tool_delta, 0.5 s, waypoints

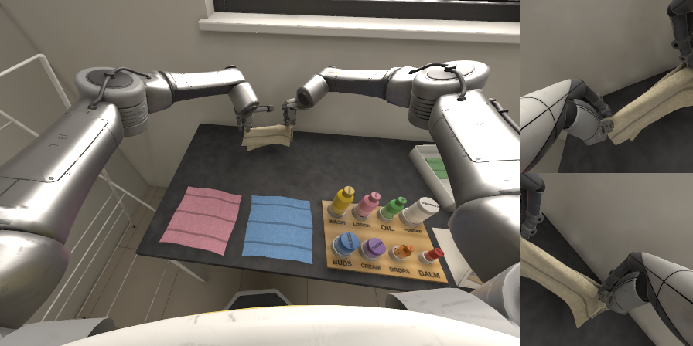R 128 535 687, 0 100 0, -21 0 98, 0, tips 19 53 131, 24 60 136, 6 63 136, -11 55 132. L -55 536 647, -1 100 -1, 21 -1 -98, 0, tips 19 -50 130, 24 -67 136, 7 -66 135, -11 -60 132. Base. Head -4 52. Camera 693, 0 79 61, 100 0 0

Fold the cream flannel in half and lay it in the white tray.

R500502540499500501500t502523486i497480490m500488494r500500500 L500498539501500500499t502480490i498521491m499510496r500499500 B500500500
